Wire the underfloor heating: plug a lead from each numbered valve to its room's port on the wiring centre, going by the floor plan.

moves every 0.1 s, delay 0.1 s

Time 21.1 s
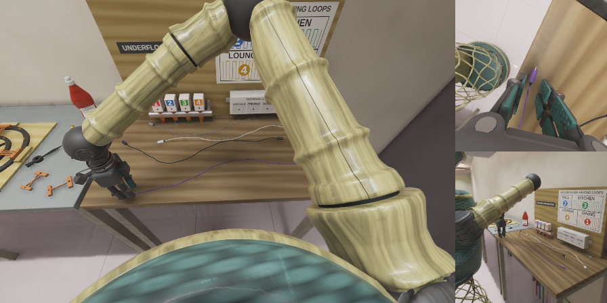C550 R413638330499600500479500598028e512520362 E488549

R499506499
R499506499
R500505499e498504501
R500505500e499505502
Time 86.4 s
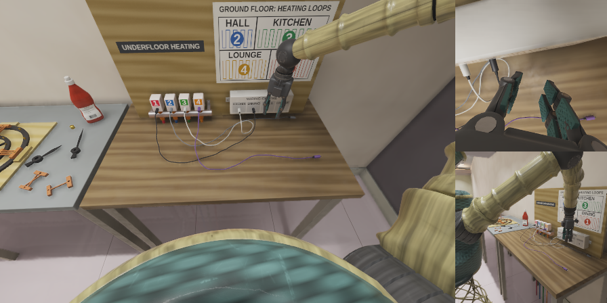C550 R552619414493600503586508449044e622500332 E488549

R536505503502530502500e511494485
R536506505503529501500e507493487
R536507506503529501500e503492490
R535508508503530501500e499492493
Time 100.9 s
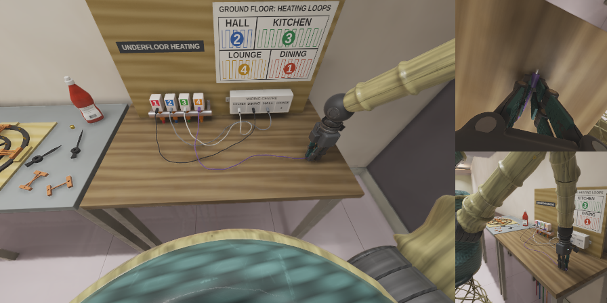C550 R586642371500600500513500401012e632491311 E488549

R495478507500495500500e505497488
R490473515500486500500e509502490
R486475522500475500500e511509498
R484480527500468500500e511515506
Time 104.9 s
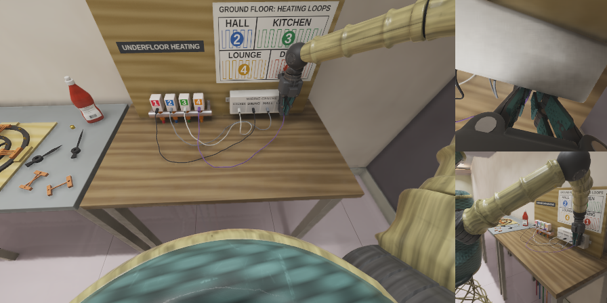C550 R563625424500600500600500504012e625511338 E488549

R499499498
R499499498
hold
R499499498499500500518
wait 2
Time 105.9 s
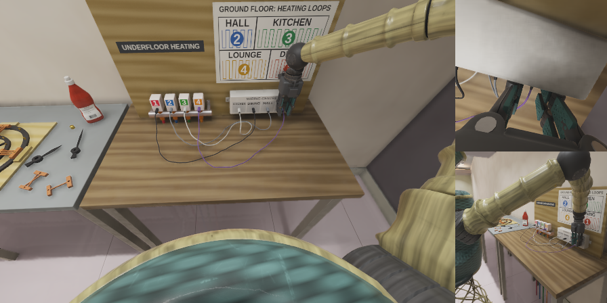C550 R563625423500600500600500504030e625510337 E488549

R501470476e515488477
R501464465500499500530e521486468
R502463458e523485463
R502464454e523486461
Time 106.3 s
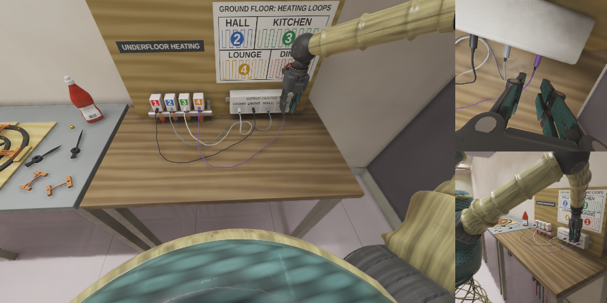C550 R564613414499600500600501504030e631505328 E488549

R501469456e521490464
R501475463e517493470
R501483473e512496479
R500489481e508498486
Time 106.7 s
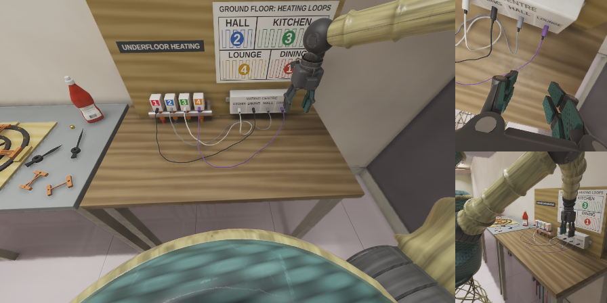C550 R564600396499600501600501505060e640501312 E488549

R500494490
hold
hold
hold
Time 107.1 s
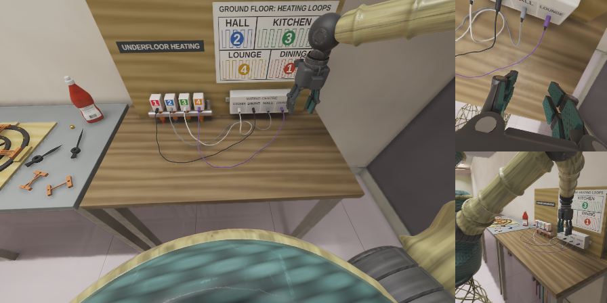C550 R565597391499600500600501505060e643500308 E488549

hold
hold
hold
hold
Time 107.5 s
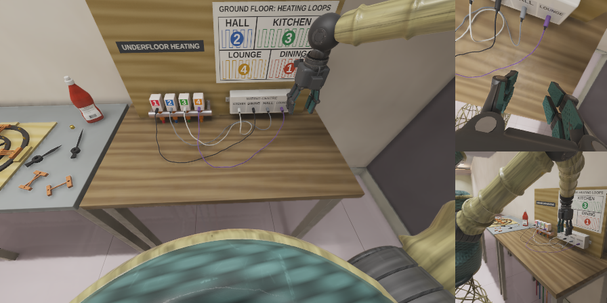C550 R565597391499600500600501505060e643500308 E488549

hold
hold
hold
hold
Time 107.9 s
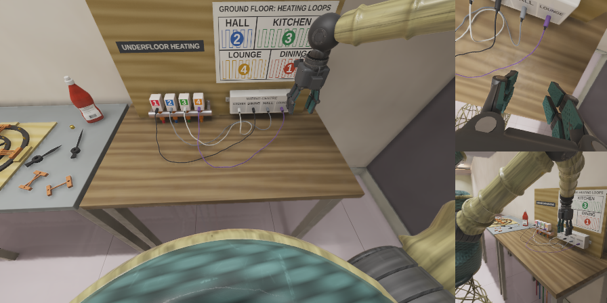C550 R565597391499600500600501505060e643500308 E488549

done
